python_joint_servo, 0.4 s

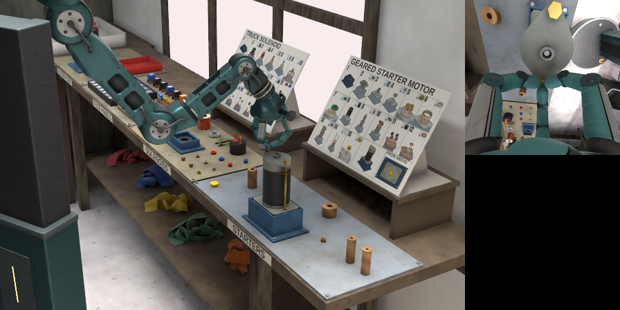R joints 40 29 98 -8 -87 -171, 451 -330 217, 0 0 -100, -62 78 -1, 7, tips 0 -12 137, 11 6 137, -10 6 136. Torso joints 827. Base. Camera -1070 -1146 951, 78 48 -40, 52 -85 0
arm.servo_j([0.698, 0.500, 1.704, -0.131, -1.510, -2.978])
arm.gripper.move(0.007)
arm.move_thumb(0.000, -0.012, 0.137)
arm.move_index(0.011, 0.006, 0.137)
arm.move_middle(-0.010, 0.006, 0.136)
torso.move(0.827)
base.move(0.000, 0.000, 0.000)

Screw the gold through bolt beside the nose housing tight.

arm.servo_j([0.651, 0.517, 1.623, -0.357, -1.534, -2.668])
arm.move_index(0.011, 0.006, 0.138)
arm.move_middle(-0.010, 0.006, 0.137)
